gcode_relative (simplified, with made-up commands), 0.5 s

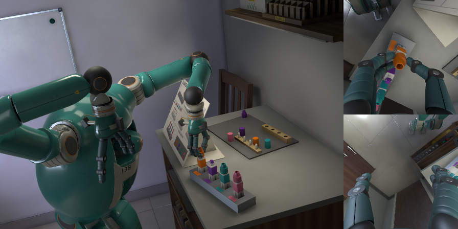R 307 -315 346, 0 0 -100, 0 100 0, 126, tips 0 -75 146, 12 74 147, -12 74 147. L 363 168 122, 0 0 -100, 27 96 0, 20, tips 0 19 145, 12 -19 147, -12 -18 146. Base. Camera 861 -1082 832, -40 84 -37, 92 37 -14

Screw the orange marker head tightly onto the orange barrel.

T2 G91 G1 X1.5 Y-1.5 Z-1.5 A-0.2 B0.1 C-42.7 S1.8
T2 M100 (thumb) 0.0 -23.3 -19.3
T2 M100 (index) 0.0 21.2 -12.4
T2 M100 (middle) 0.0 20.2 -12.4
